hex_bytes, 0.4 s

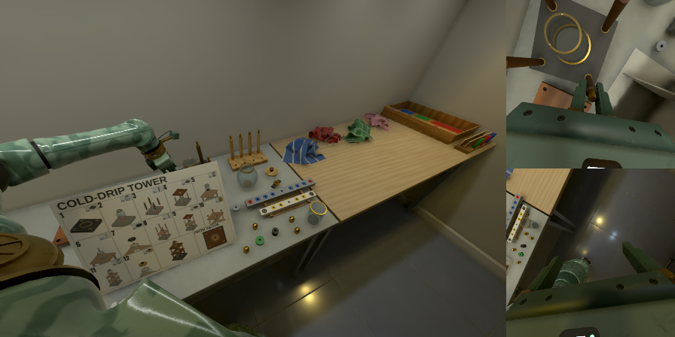R 475 197 10, 15 93 34, 91 0 -40, 110. L -299 465 467, 19 97 15, 63 -1 -77, 17. Base. Head 23 43. Camera 608, 0 68 73, 100 0 0

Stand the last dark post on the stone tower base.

8008008008008008000007D97F88AA800800800FFF800800800800800
